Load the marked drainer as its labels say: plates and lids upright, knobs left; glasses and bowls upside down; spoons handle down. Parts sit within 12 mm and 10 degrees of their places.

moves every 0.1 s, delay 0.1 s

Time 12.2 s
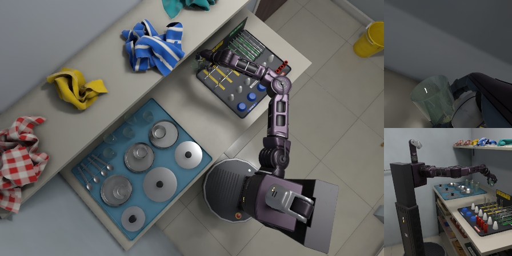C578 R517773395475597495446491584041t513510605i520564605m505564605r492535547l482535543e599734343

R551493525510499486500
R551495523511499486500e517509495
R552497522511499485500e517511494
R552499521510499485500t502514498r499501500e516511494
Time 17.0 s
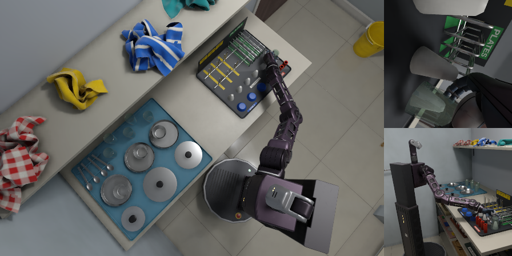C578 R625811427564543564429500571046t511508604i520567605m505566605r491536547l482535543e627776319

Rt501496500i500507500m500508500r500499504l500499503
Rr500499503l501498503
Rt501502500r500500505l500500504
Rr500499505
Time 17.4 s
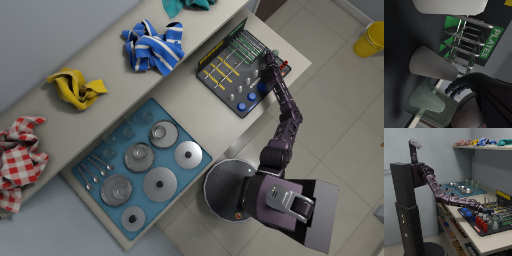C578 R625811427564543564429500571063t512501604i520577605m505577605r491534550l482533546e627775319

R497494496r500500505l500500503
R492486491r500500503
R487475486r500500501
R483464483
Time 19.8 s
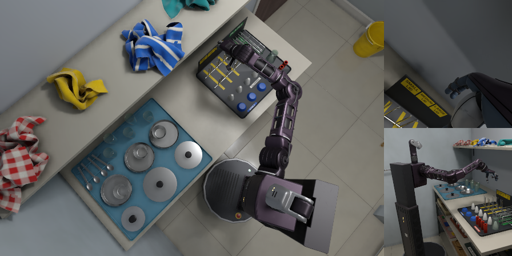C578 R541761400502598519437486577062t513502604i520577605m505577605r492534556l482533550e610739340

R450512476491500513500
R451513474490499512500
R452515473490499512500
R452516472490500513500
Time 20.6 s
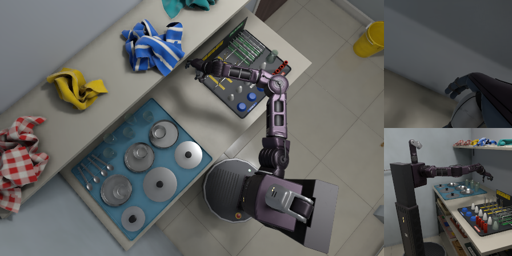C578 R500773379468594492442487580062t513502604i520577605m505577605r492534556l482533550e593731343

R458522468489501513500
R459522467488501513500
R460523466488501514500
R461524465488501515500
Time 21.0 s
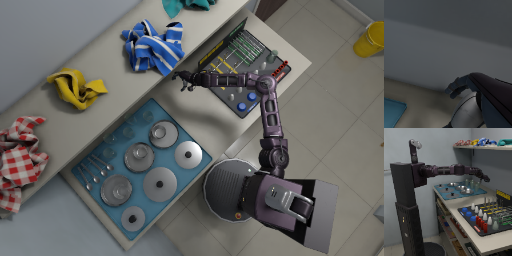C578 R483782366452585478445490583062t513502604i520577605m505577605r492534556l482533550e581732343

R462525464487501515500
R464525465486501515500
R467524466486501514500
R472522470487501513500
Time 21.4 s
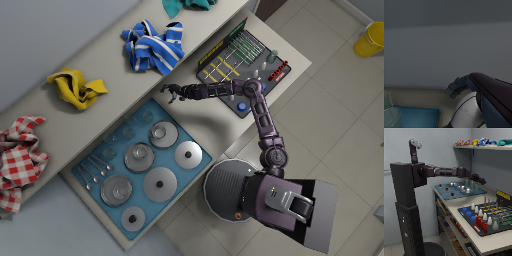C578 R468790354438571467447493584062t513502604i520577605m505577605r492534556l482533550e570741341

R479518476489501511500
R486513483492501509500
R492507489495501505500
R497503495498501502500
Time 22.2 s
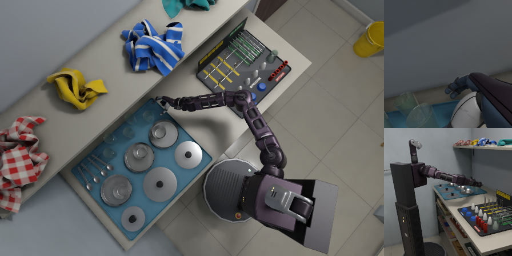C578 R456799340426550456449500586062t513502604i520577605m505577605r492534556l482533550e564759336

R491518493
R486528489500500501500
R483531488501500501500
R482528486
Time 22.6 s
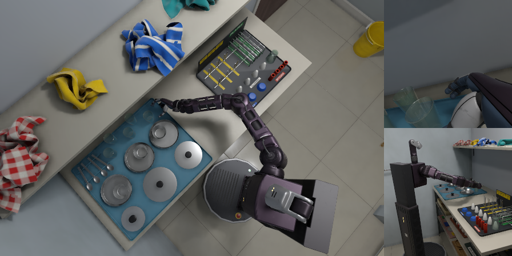C578 R453804339426550455449500586062t513502604i520577605m505577605r492534556l482533550e561764333

R482521486
R483515487
R486510490
R492505494
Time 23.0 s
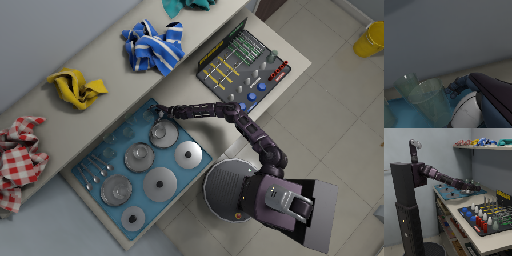C578 R445815333426550455448499586062t513502604i520577605m505577605r492534556l482533550e552773325

hold
R500499499
hold
hold
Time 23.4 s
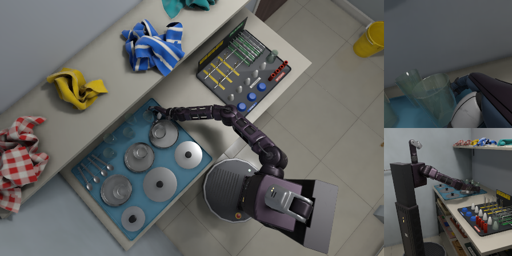C578 R443817332425550456449499586062t513502604i520577605m505577605r492534556l482533550e550774323

Rt500506500i500495500m500495500
hold
Rt500506500m500495500
Rt500505500i500495500m500495500
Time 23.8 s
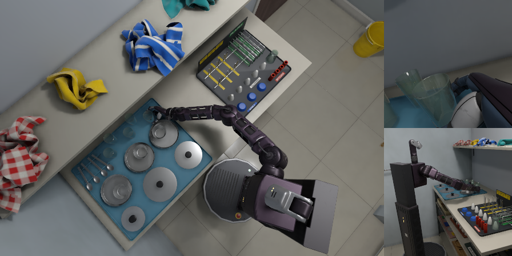C578 R443817332425550456449499586055t513506604i520573605m505573605r492534556l482533550e550774323

Rt500505500i500495500m500495500
Rt500505500i500495500m500495500
Rt500504500i500495500m500495500
Rt500499500i499500500m500495500
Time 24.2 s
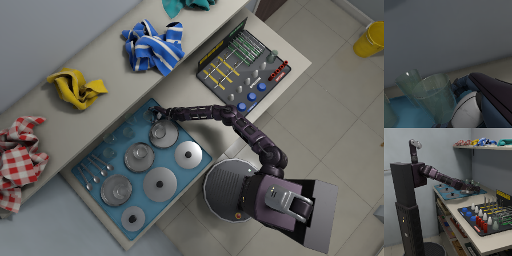C578 R443817332425550456449499586045t513510604i520569605m505568606r492534556l482533550e550774323

Rt500501500i500499500m500499500
Rt500507500i500498500m500498499r500500499
Rt500513499i500495500m500497499r500500497l501500498
Rt501514498i499494499m500495498
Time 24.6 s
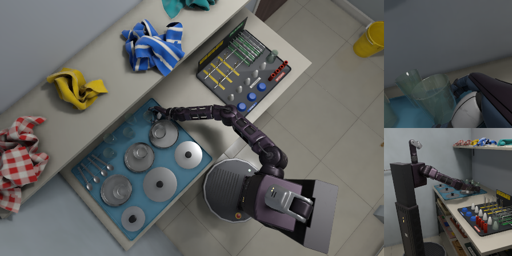C578 R443817332425550456449499586044t513510604i520567606m505566606r492534556l482533550e550774323

Ri499493499m500493498
Ri499492499r500500498l501500498
Rm500493499r500500498
Rt501513498i500493499r500500498l500500498
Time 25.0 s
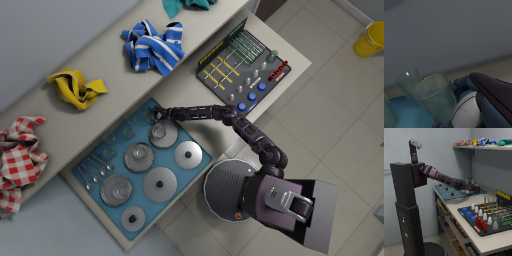C578 R443817332425550456449499586041t513512604i520567605m505566605r492534553l483533547e550774323

hold
R501497499m500494499r500500498l500500498
R500487499
R500474499
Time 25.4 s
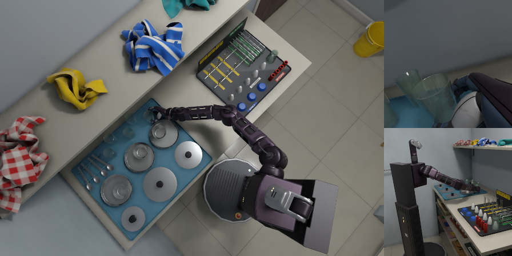C578 R443817332425550456449499586041t513512604i520566605m505565605r492533551l482533546e550774323

R502461499501499500500r500501498l500501499e507470520
R507454500502498501500e511466523
R518460502506494503500
R528470503511490505500
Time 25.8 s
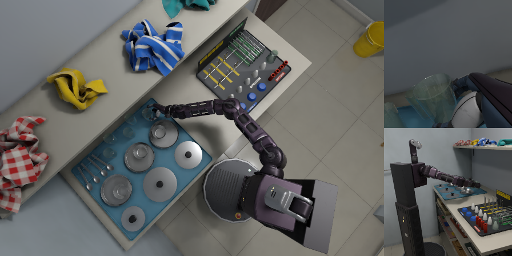C578 R443804332426550456448498585041t513512604i520566605m505565605r492534549l482534544e553764330

R534480504515488506500r500501499l500501499
R534486504516488506500
R534489504517488507500
R534490505517489507500
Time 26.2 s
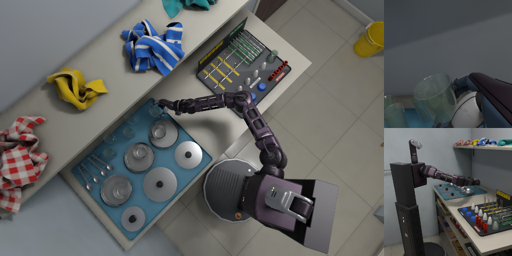C578 R456795334428553455437479575041t513512604i520566605m505565605r492535548l482535543e566761336

R533491505517490507500r499501499
R532491505517491507500
R531492504518492507500
R530492505518492507500
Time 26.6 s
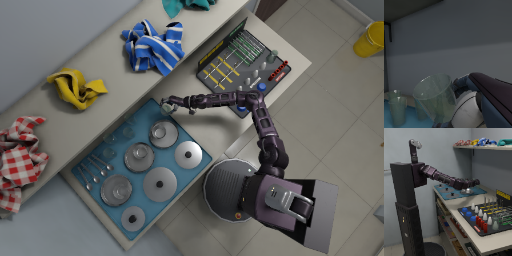C578 R467792337429556457431460560041t513512604i520566605m505565605r492536547l482535543e581764338

R528493505518493506500
R528493505518493506500
R527493505518494506500
R526494505519494506500
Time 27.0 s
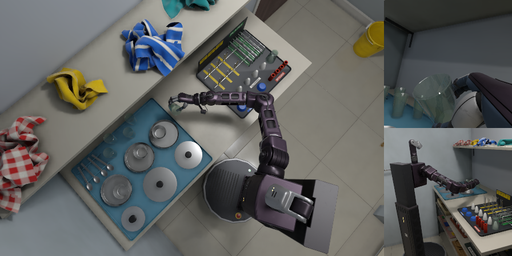C578 R479789339428560464430441540041t513512604i520566605m505565605r491536547l482535543e593768336

R524495504519494506500
R524495504519495506500e519512490
R523496505519495505500
R522497505520495504500
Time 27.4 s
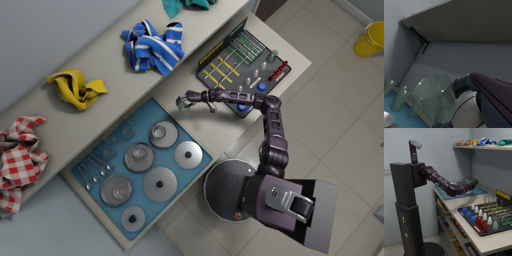C578 R491787342425562476434426514041t513512604i520566605m505565605r491536547l482535543e602771333

R520497505520495504500
R519497504519496504500t502513499
R519498504519496504500
R519499505520495503500
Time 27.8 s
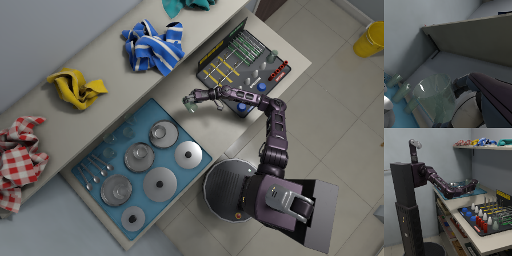C578 R498786345423563487438422492041t513512604i520566605m505565605r491536547l482535543e608773330

R518499505520495503500
R517500505520496502500
R516500505520496502500
R516500505520495502500
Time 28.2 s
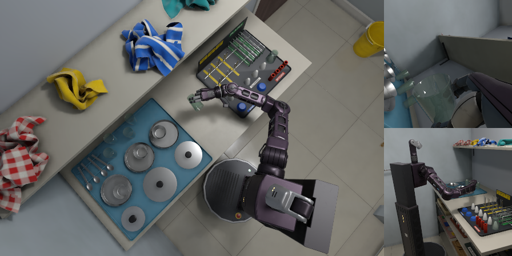C578 R507786348420561501443426464041t514512605i520566605m505565605r491536547l482535543e613775328

R515500505520495501500
R515501505520495501500
R514501505520495501500
R514502505520495500500
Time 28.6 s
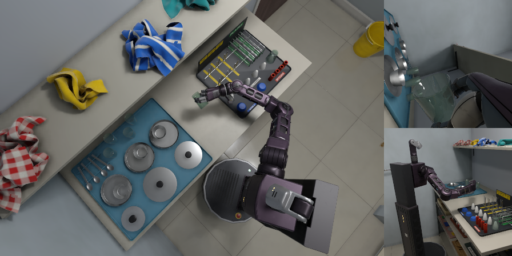C578 R513786350419557512448439441041t514512605i520566605m505565605r491536547l482535543e616775326

R513501505520495500500
R513502505520495500500
R512502505520495499500
R512502505520494499500
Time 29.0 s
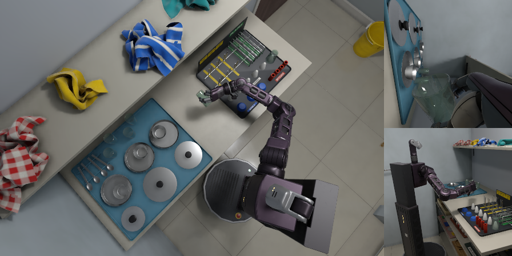C578 R519787353417551521453457422041t514512605i520566605m505565605r491536547l482535543e618774325

R512502505519494499500
R512502505519494498500e503500499
R511502505518494498500t499514498i499494500e503499499
R510502505517494498500
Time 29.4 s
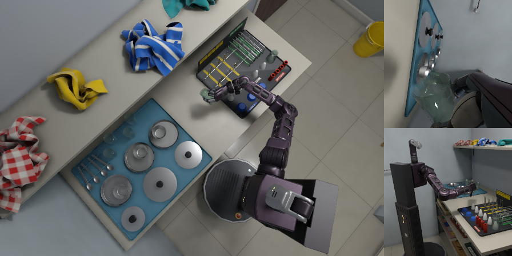C578 R524788356416546528460481411041t514512605i520566605m505565605r491536547l482535543e620773325

R507502504513496498500
R505501502509497499500
hold
hold
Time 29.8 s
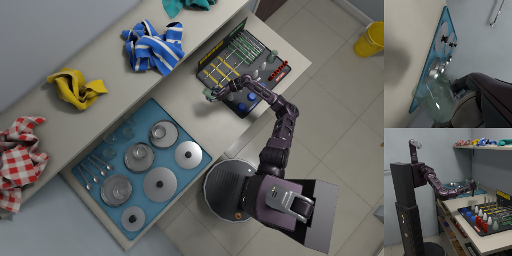C578 R527789358415542531466499406041t513512605i520566606m505565605r491536547l482535543e621772325

hold
hold
hold
R499500500
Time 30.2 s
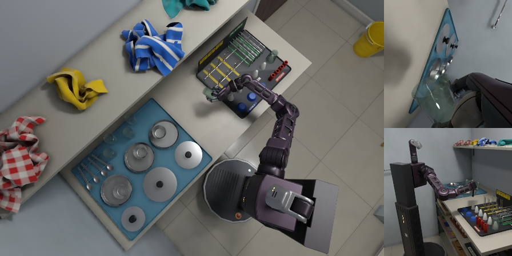C578 R527789358414542531466500406041t513512605i520566606m505565605r491536547l482535543e621772325

hold
R499499499
hold
hold
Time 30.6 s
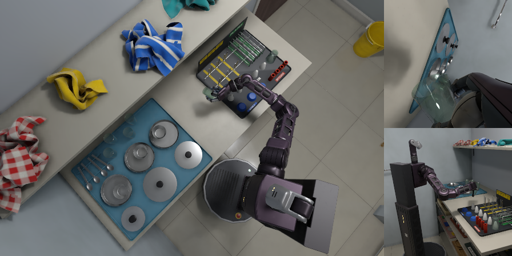C578 R527789358414542531466500406041t513512605i520566606m505565605r491536547l482535543e621772325

hold
R499500499 B499498500
B495492500
B489484500
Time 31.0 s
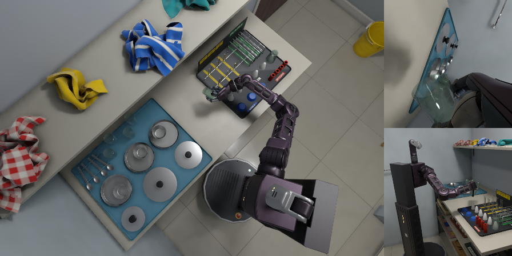C578 R527789358414542531466500406041t513512605i520566606m505565605r491536547l482535543e621772325

B484475500
B479468499
B474461499
B470455499
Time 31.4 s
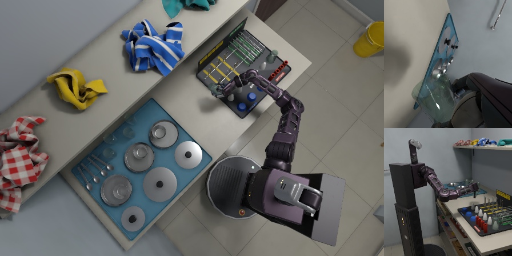C578 R534789364415542531466500406041t513512605i520567606m505565605r491536547l482535543e631772333

B468450500
B465446500
B464445499
B463444499
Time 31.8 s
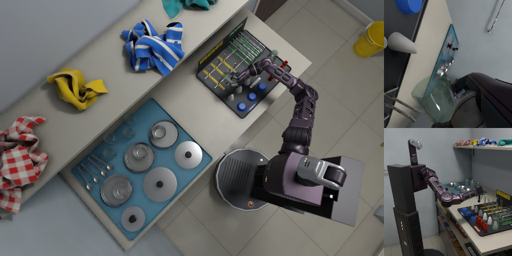C578 R556789383415542531466500406041t513512605i520567606m505565605r491536547l482535543e650772349

B464445499
B465445499
B467448499
B469453500
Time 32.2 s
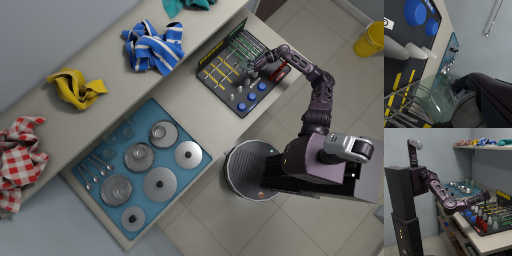C578 R579789401415542531466500406041t513512605i520567606m505565605r491536547l482535543e673772368

B473459500
B477465500
B482472499
B487481500
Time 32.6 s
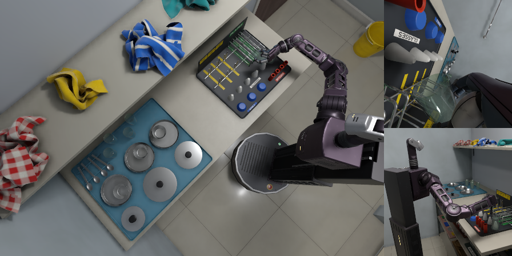C578 R597789416415542531465500406041t513512605i520567606m505565605r491536547l482535543e691772382

B493489500
hold
hold
hold
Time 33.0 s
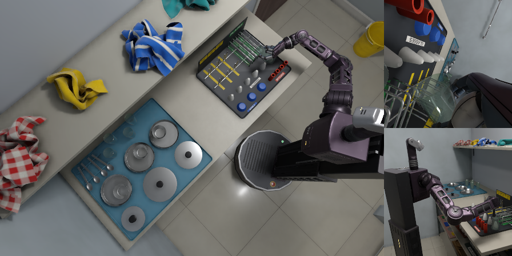C578 R602789420415541531465500406041t513512605i520566606m505565605r491536547l482535543e696772386

hold
hold
R499509499
R498518498
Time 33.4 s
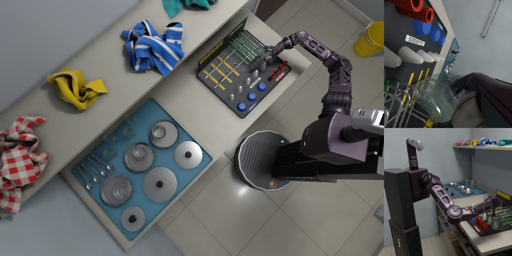C578 R601789420415542531465500406041t513512605i520567606m505565605r491536547l482535543e696772386

R499527498500500499500
R502529498
R509523496
R516514493
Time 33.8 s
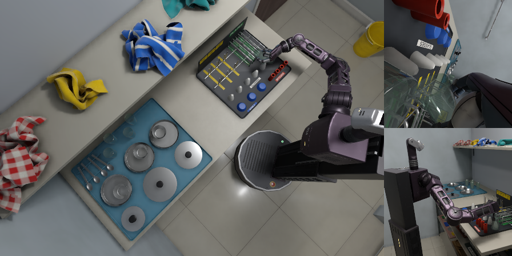C578 R602798420415542531465500406041t513512605i520567606m505565605r491536547l482535543e695776384

R520507491
R520506491
R520508491
R518510492
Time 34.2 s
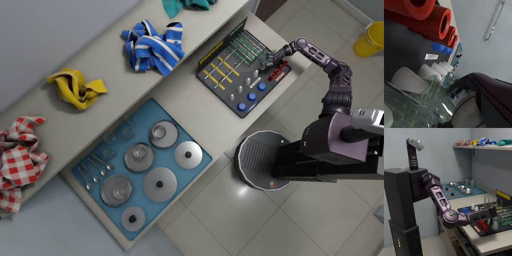C578 R609803417415542531465500406041t513512605i520567606m505565605r491536547l482535543e699778379

R512512495
R505514497
R499514499
R496512500
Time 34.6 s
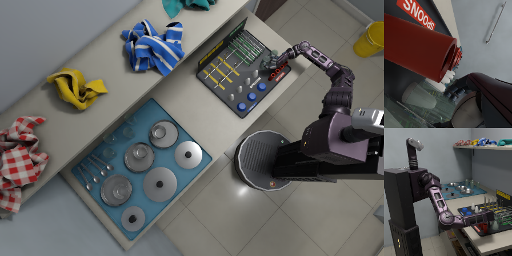C578 R614808415415542531465500406041t513512605i520566606m505565605r491536547l482535543e702780376

hold
R498504500
Rt504513498m500494499
R498503501
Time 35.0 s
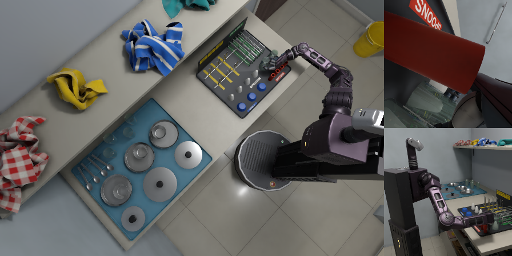C578 R614810415415542531465500406041t511512604i519566606m505566605r491536547l482535543e701781375

hold
Rt502507500i500497500m500497500
Rt499500500i500499500m500499500
Rt500498500i500502500m500502500
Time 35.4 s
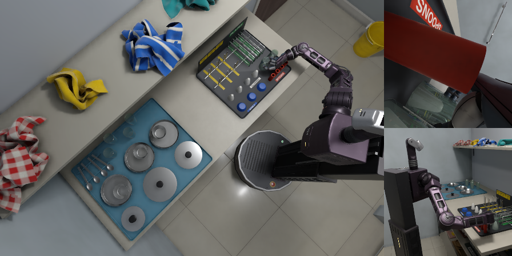C578 R614810415415542531466500406041t511512604i519566606m505566605r491536547l482535543e701781376

Rt500496500i500504500m500504500
Rt501490500i500511500m500511500r500500501l500500501
Rt502489500r501497503l501498502
Rt502490500i501506500m500506500r500498505l500498504
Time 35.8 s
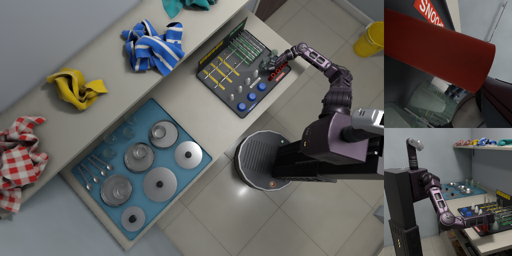C578 R613811415415542531465500406047t511509604i519570606m505569605r491536547l482535543e701781376

Rt502494499i501501499r500499503l500499503
Rt502497499r500500502l500500502
Rr500501504l500501503
R503495498t501500500r500501504
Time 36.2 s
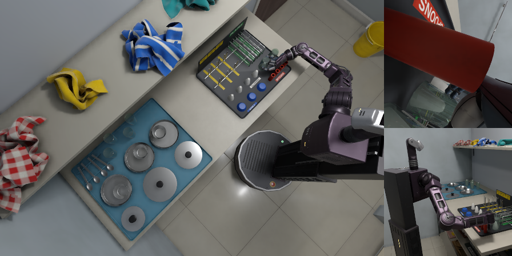C578 R613811415415542531465500406065t512499604i520577606m505577606r491534551l482533546e701781376

R509487495r500501505l500500501
R516475492t500501500r500500502l500500501
R521464491t500502500
R517459491497501501500t499502500r500499499l501499501
